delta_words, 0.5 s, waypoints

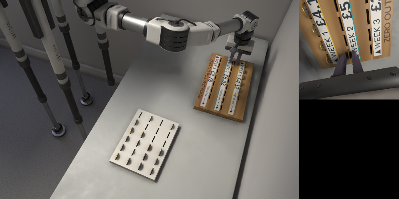R 390 940 903, 0 100 0, -94 0 35, 16. Base. Camera 978, 0 81 59, 100 0 0

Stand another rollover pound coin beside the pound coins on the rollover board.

R left 29 up 48 near 27 B500500500
